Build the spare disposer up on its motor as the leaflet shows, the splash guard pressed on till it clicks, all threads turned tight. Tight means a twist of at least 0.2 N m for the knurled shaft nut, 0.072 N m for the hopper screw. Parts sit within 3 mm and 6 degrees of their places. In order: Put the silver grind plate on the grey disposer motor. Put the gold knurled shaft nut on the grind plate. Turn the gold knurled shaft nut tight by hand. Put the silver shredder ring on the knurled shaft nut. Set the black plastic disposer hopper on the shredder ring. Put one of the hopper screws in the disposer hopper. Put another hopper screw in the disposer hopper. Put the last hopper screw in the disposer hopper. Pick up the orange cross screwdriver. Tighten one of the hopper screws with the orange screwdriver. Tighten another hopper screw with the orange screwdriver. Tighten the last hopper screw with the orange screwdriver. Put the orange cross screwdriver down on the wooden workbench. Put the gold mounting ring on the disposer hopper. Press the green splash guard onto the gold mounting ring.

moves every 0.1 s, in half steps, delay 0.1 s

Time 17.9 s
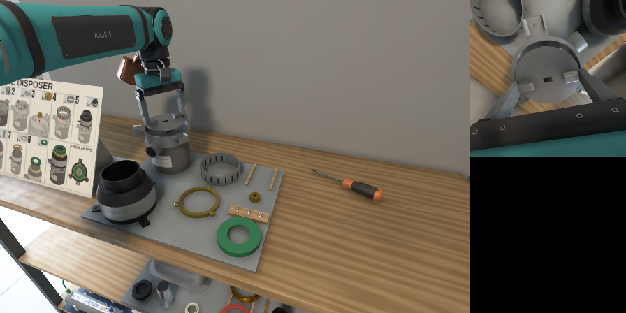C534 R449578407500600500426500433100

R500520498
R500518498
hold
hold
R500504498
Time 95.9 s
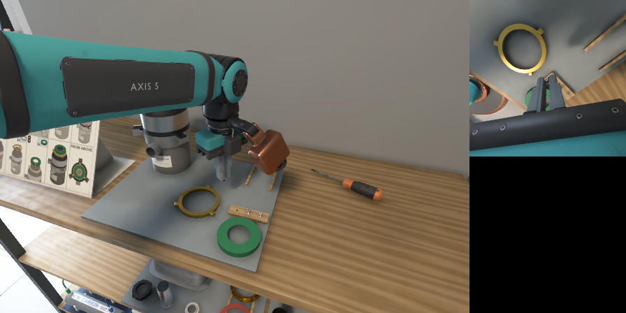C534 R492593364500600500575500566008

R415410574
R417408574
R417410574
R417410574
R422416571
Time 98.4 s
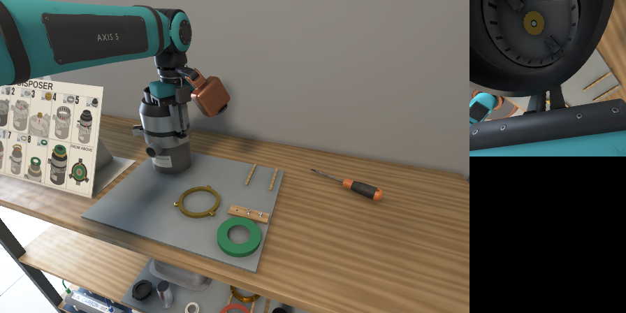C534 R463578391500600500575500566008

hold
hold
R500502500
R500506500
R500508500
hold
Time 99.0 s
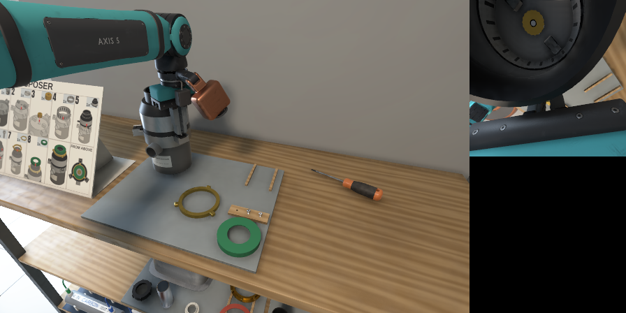C534 R463580391500600500575500566008

hold
hold
R498496498500500500510
R498496498500500500508
hold
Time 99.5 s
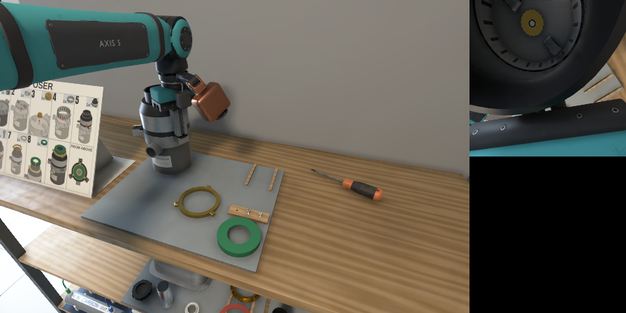C534 R463580391500600500575500566018

hold
R500494500
R500470498
R503442494
R513416482
R522410471
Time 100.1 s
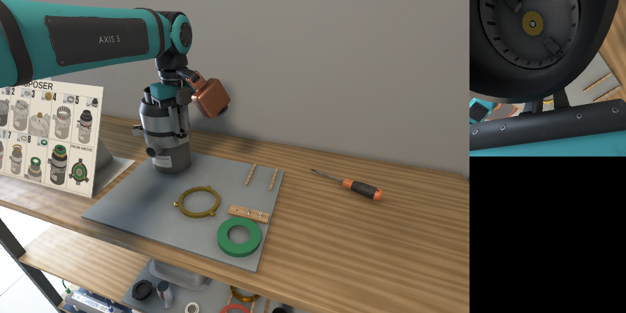C534 R464577391500600500575500566016

R521434473
hold
R503488494
hold
hold
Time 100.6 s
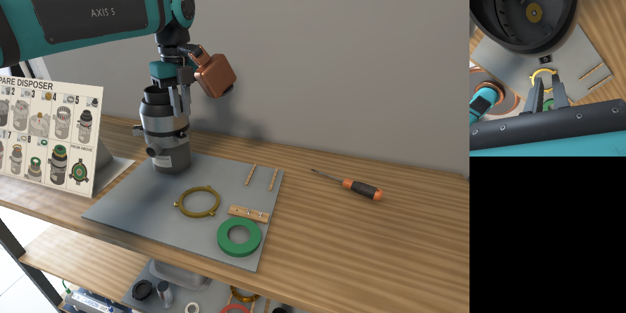C534 R467565388500600500575500566016

hold
R525522474500462500503
R554546451500422500500
R578566431500390500500
R585572426500380500500
R585574426500378498500
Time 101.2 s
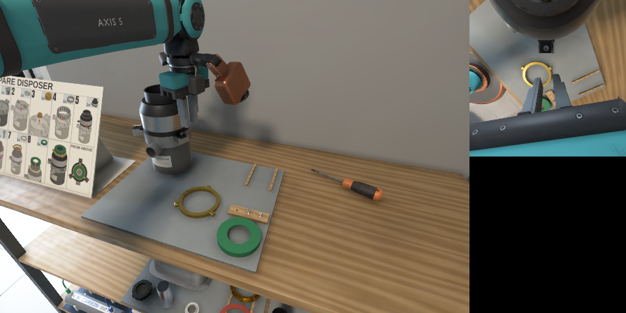C534 R473571382499600500550500587019

R585574424502376498500
R585572424502376498500
R585572424500376500500
R585574426500376498500
R585574426500376498500
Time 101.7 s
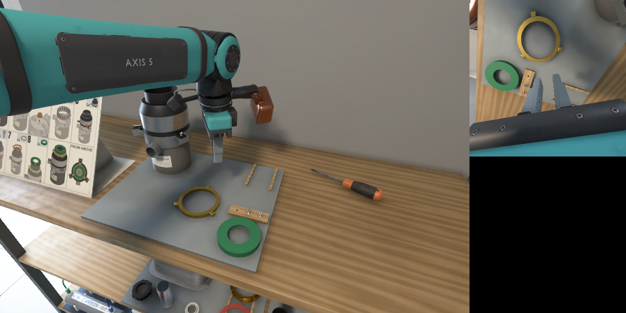C534 R491587367499600500466499594019

R583574426500378498500
R580568429500384500500
R556548449500416500500
R530524471
hold
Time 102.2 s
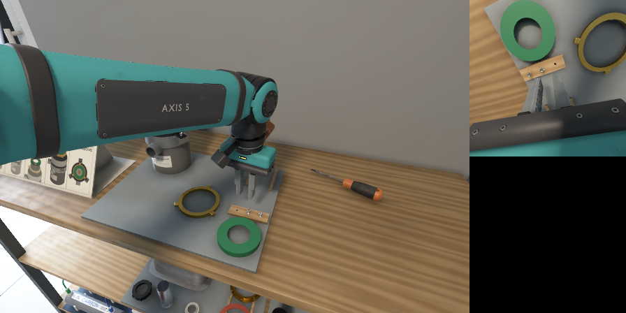C534 R508602353499600500408499538019

R499498496
hold
hold
R498522500
R498546500
R498562500
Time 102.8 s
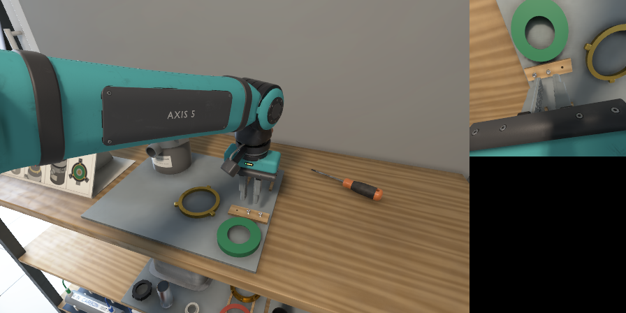C534 R509603352499600500405500532019

R498554500
R496534499500498498500
hold
hold
hold
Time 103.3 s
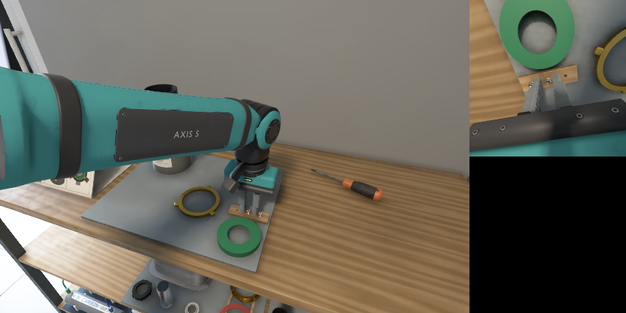C534 R509613352500600500405500532019

hold
R498498498500500500481
hold
hold
hold
hold
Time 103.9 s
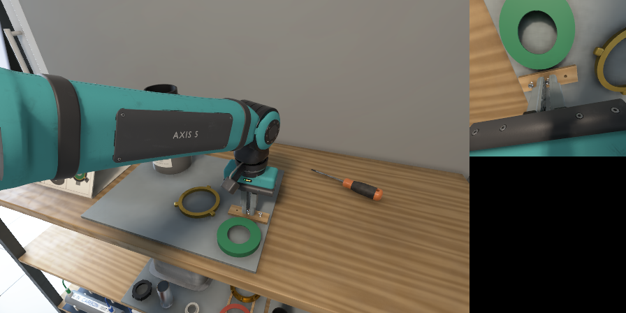C534 R509613352500600500405500531008

hold
R498476500
R498454502
R492436511
R482432523
R464436552500496500500
R447440580500494500500
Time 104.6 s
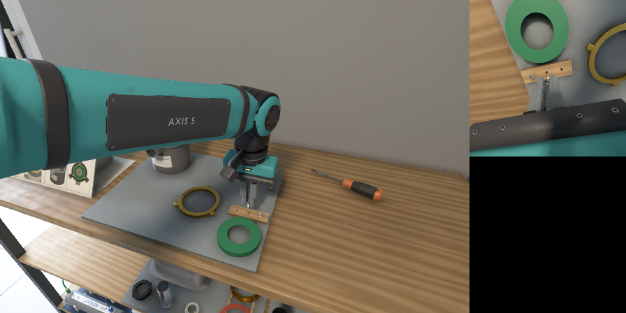C534 R508605353500600500405500531008

R435444600500492500500
R431446609500492500500
R437444612502492500500
R442446615502492500500
R450446617502492502500
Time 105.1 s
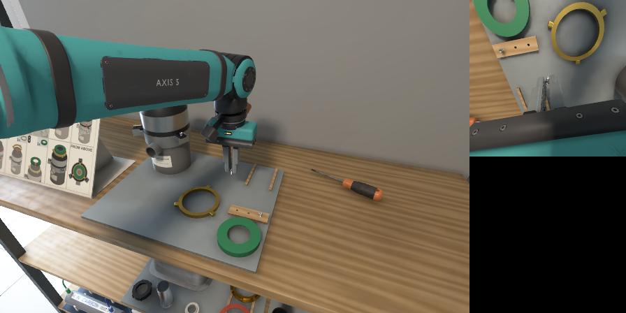C534 R497594372500600499404501527008

R456448620500492500500
R461446623500492500500
R461448623500492500500
R457448620502492500500
R450448615502492500500
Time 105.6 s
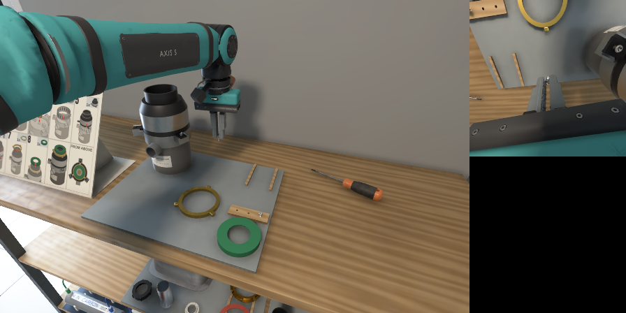C534 R488583397500600499402500521008

R438448604502492500500
R425448596500492500500
R411448585500492500500
R400448579500492500500
R391448573500492500500
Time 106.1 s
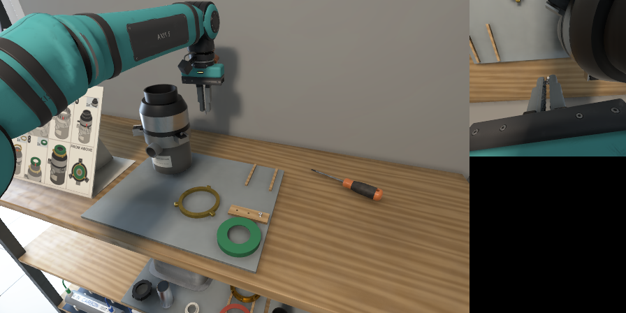C534 R476573419500600500401500516008

R394452566
R424466547500496502500
hold
R487492506502498502500
hold
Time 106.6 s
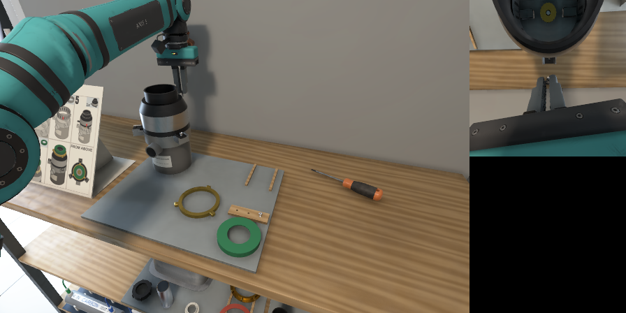C534 R458565432500600499401500512008

hold
hold
R496514487
R494530477
R491542470
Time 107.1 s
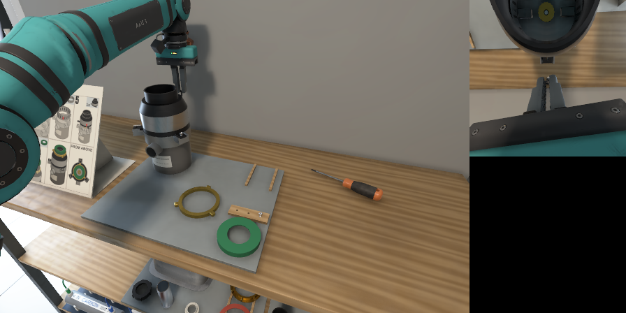C534 R457566432500600500401500511008

R491544472
R493544480
R496544489
R499538496
R501530496
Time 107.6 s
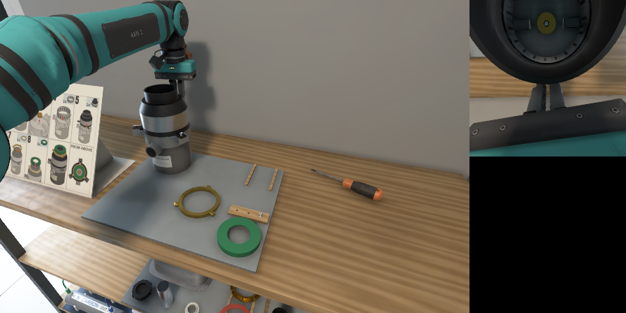C534 R456575427500600500401500511008

R500516498
hold
hold
hold
R498502498
R498506498
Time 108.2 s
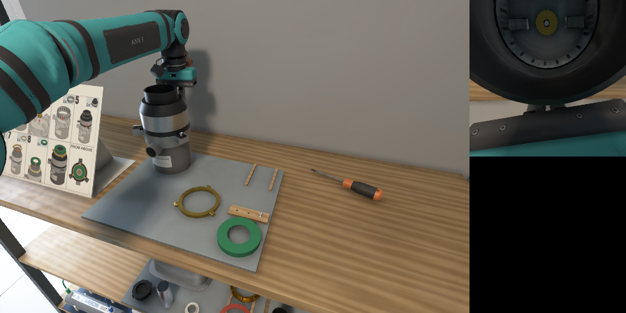C534 R456579427500600500401500511008

R498506498
hold
R500500500
hold
hold
hold
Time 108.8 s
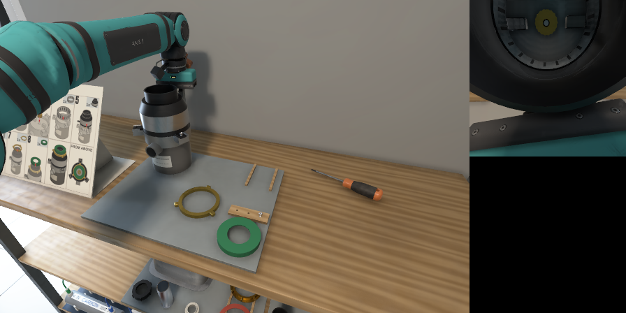C534 R456580427500600500401500511008

R498496498500500500510
R498496498500500500508
hold
R500498498
R500494498
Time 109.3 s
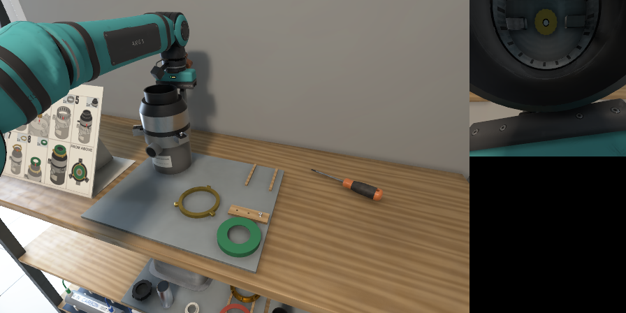C534 R456580427500600500401500511016

R500470498
R502440502
R507416518
R511412530
R509436528
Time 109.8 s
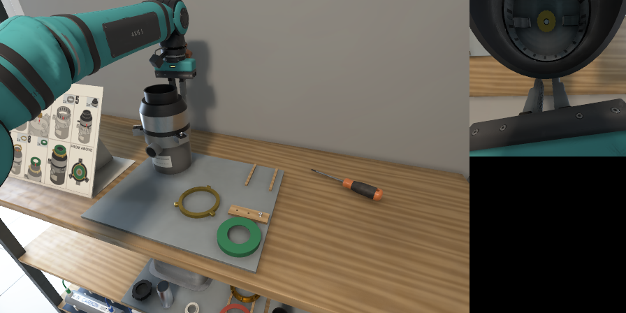C534 R456571428500600500401500511016

R505466517
hold
hold
hold
R535512478500500500503
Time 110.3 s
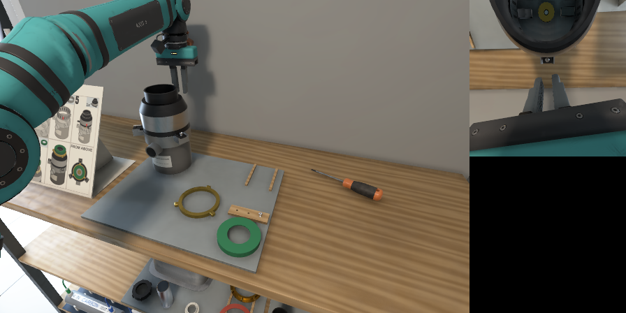C534 R457565432500600500401500511016

R569524456
R601536435
R609540429
R608542424
R604544422500494498500
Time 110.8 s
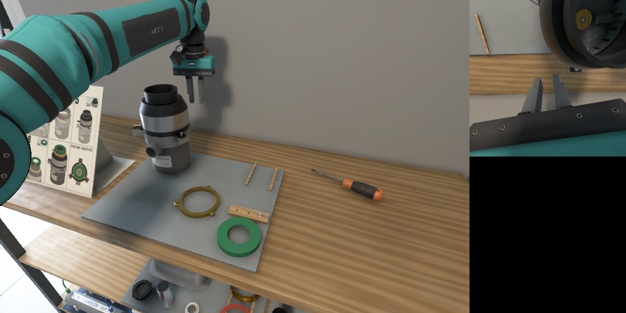C534 R473571422499600500401499511019

R597542416500470498500
R590542411500438498500
R583542403500412500500
R580544399500400500500
R576544396500396500500
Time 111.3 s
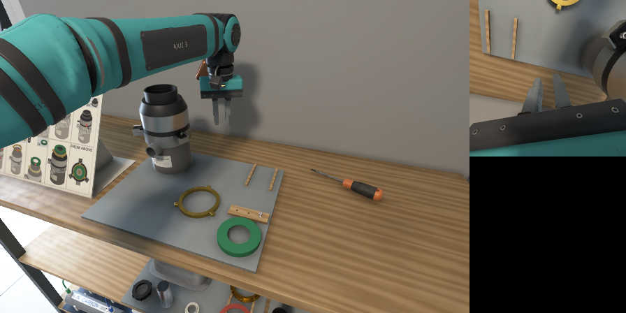C534 R492581405500600500403500478019

R573544393500394498500
R567542392500392498500
R561544389500392498500
R554542384498394500500
R546544380498394500500
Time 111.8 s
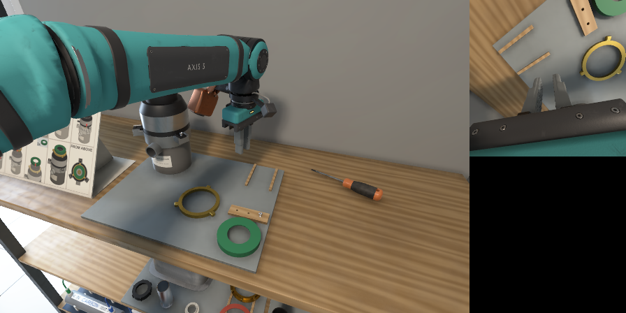C534 R506591383500600501444501417019

R539540377498394500500
R533540376500394500500
R529540373500394500500
R526538381500400500500
R518528412498426498500
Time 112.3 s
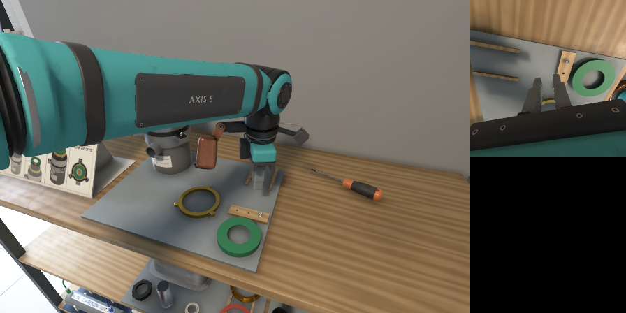C534 R514600358499600501516501401019

hold
R501502484
R496498497498498500500
hold
R498496500
R498510500
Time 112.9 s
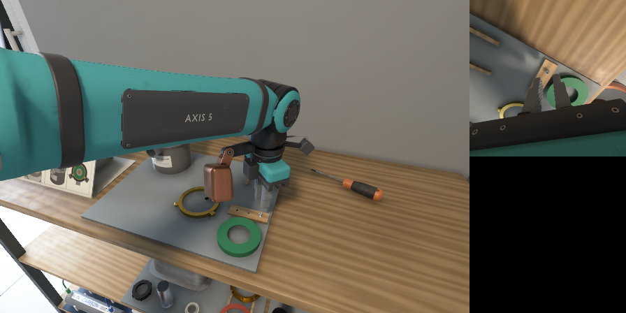C534 R516603349500600500540500408019

R498534500
R496554499
R496556499
R496544499
hold
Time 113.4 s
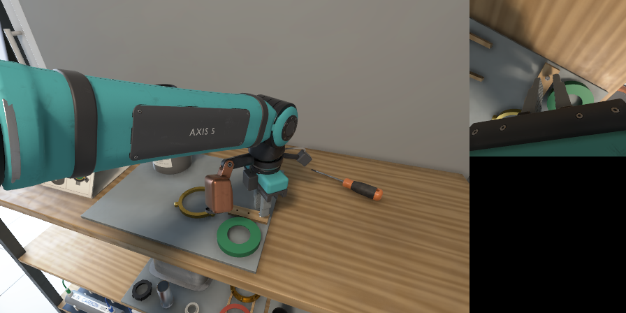C534 R516611350500600500540500408019

hold
hold
R498498498
hold
R498498498500500500481
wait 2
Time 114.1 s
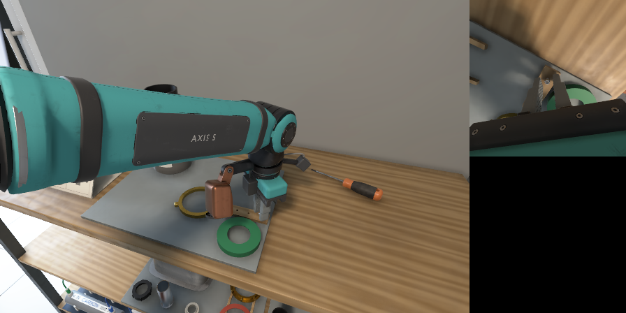C534 R516613350500600500540500408013

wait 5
R496496499
hold
hold
R498476500
R496454499
R486436501
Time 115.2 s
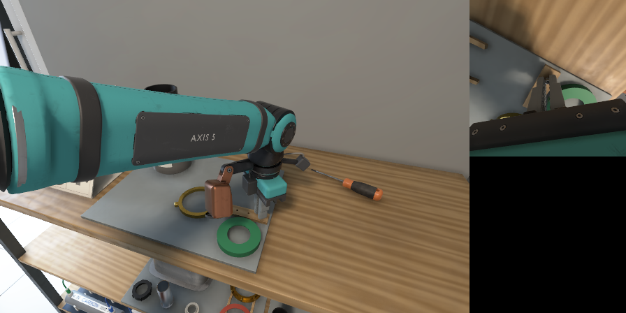C534 R516613350500600500540500408008

R469434502
R435438508
R402446512500498500500
R377450516
R368452518500496500500
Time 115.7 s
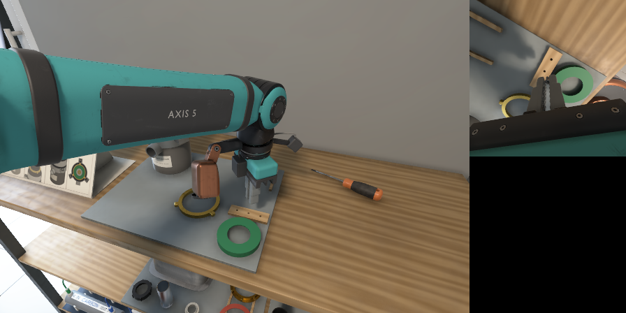C534 R508601351500600500540500408008

R370452523
R373452527
R375452536
R376452544502498502500
R380452553502496502500
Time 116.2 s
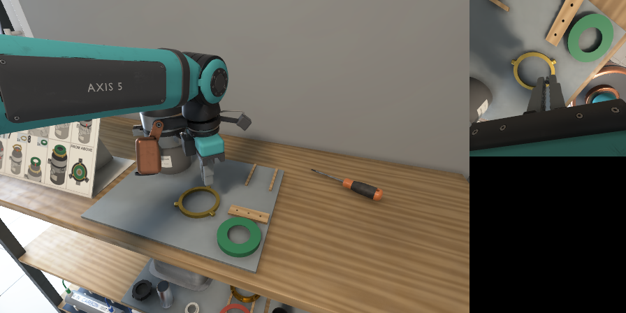C534 R482591356501600500542499409008

R382450557
R385450562
R384450564500498500500
R388450569
R393450574500496500500
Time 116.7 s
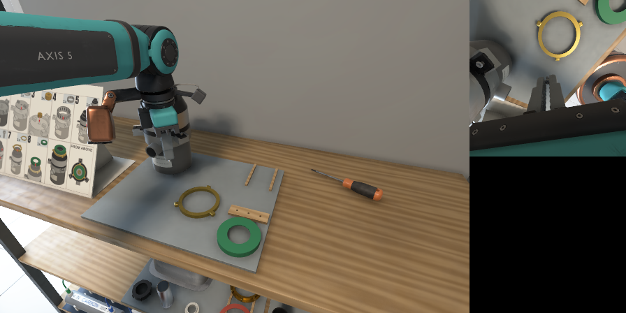C534 R458582368500600500543500410008

R400452581
R404454588
R410454593502498502500
R413452598
R417452599502496500500
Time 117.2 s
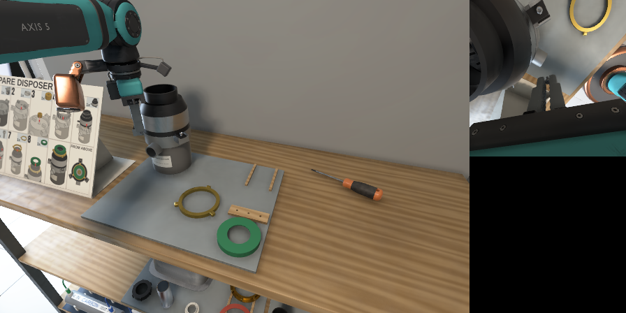C534 R438572385500600499545499411008

R419456595
R441468568
hold
hold
hold
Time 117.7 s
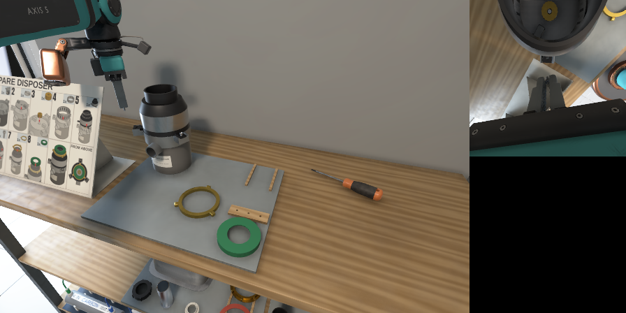C534 R423565402501600500546499411008

hold
hold
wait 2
R505498497
hold
hold
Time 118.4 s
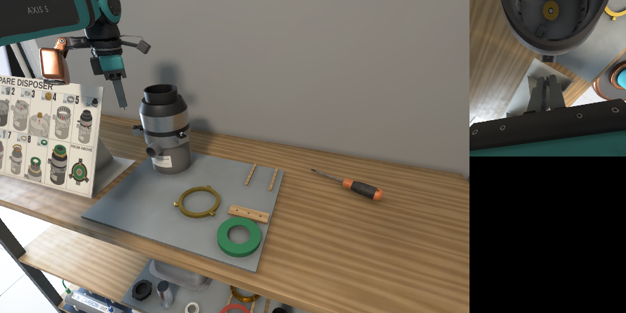C534 R424565402500600500546500411008

hold
R500498498
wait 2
R512512500
R522528502
R530542503
R528546503
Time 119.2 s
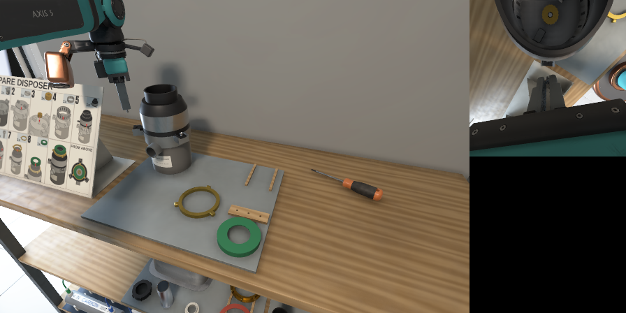C534 R426568402500600500546500411008

R518546501
R508544499
R502538498
R500530498
R500516498
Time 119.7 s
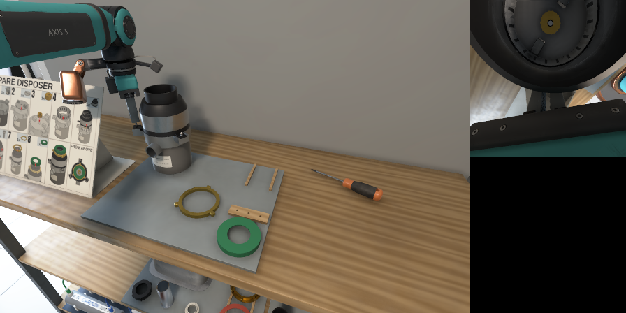C534 R429577403500600500546500411008

hold
hold
hold
R498502498
R498506498
hold
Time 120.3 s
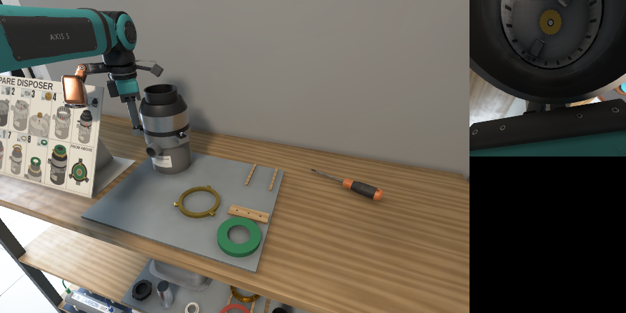C534 R429579403500600500546500411008

R500502498
hold
hold
R500498498500500500510
R500498498500500500508
hold
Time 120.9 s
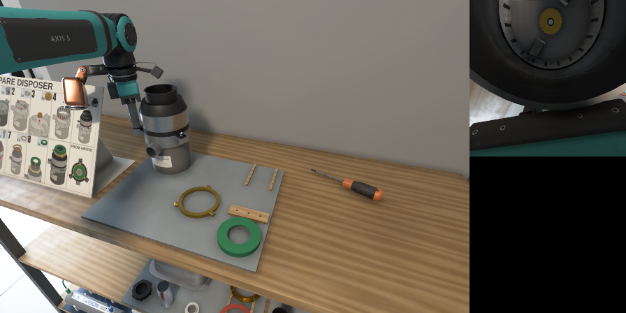C534 R429580403500600500546500411017

hold
R498482498
R498454498
R487426495
R471410491
R465422490
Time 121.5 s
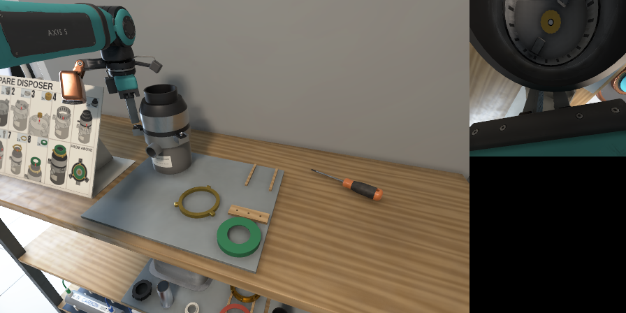C534 R428575403500600500546500411016

R473450491
hold
hold
hold
R500496498
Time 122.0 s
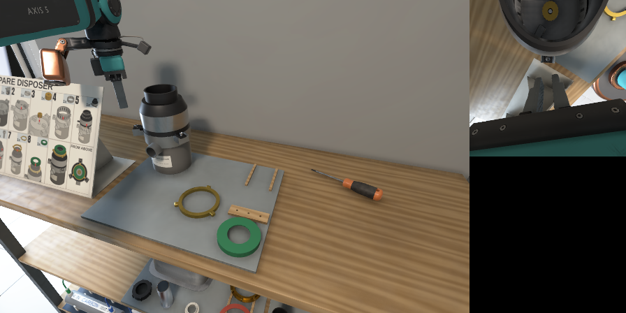C534 R424565402500600500546500411016

R505494493500504500500
R528482471500520500500
R553468443500538500500
R576456420500552500500
R587454416502560500500
R594466430500562500500
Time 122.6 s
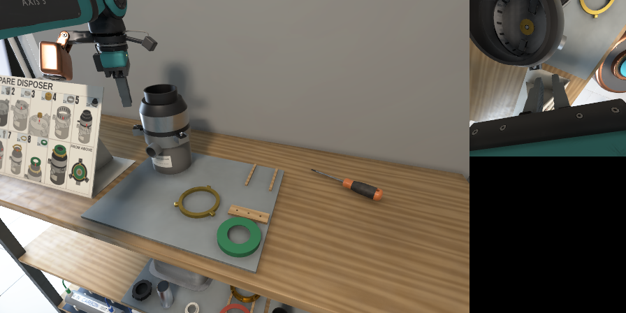C534 R432560393500600500527500404016

R599476449500562500500
R607492473500560500500
R613502492500560500500
R621512506500560500500
R619518514500558500500
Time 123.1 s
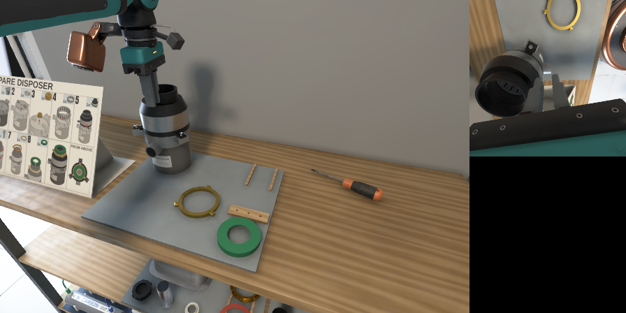C534 R453558386500600500484500401016

R587516512500542500500
hold
R512500500
hold
R498496498500500498500
